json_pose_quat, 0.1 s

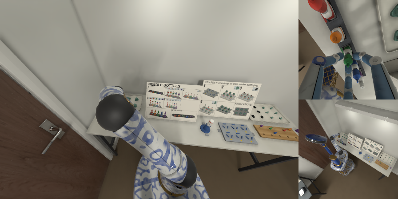R 461 229 873, -1 -1 -100, 31 -95 0, 28, tips 0 -22 147, 19 11 147, -19 11 147. Base. Camera 18 135 1507, 67 -14 -73, -20 -98 0
{"arm": {"position": [0.461, 0.229, 0.873], "rotation": [0.002, 0.987, 0.159, -0.005], "gripper": 0.028, "thumb": [0.000, -0.022, 0.147], "index": [0.019, 0.011, 0.147], "middle": [-0.019, 0.011, 0.147]}, "base": [0.000, 0.000, 0.000]}

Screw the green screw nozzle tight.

{"arm": {"rotation": [-0.002, 0.923, 0.385, -0.003]}}
